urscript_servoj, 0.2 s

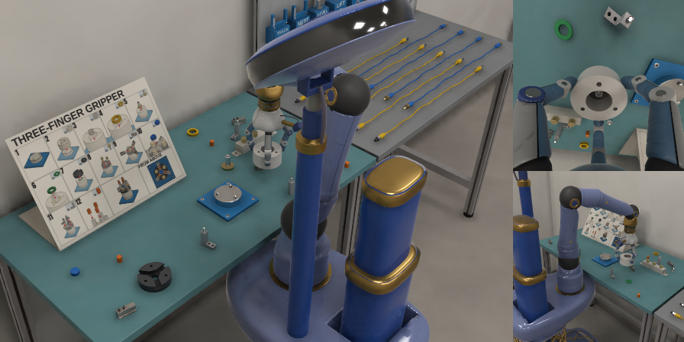R joints -43 -16 -64 121 -16 67 -85, 327 -165 84, 1 -1 -100, 31 95 -1, 73, tips 0 -43 146, 38 22 146, -39 23 146. Torso joints 389. Base. Camera -679 967 1170, 54 -58 -61, -73 -68 1
servoj([-0.7467, -0.2855, -1.1149, 2.1072, -0.2846, 1.1662, -1.4918])
rq_move(125)
set_thumb([0.000, -0.043, 0.146])
set_index([0.038, 0.022, 0.146])
set_middle([-0.039, 0.023, 0.146])
set_torso([0.389])
set_base([0.000, 0.000, 0.0000])

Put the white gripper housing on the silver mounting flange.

servoj([-0.6875, -0.3340, -0.8565, 2.1702, -0.2652, 1.1971, -1.2081])
rq_move(152)
set_thumb([0.000, -0.015, 0.137])
set_index([0.002, 0.002, 0.132])
set_middle([-0.003, 0.002, 0.131])
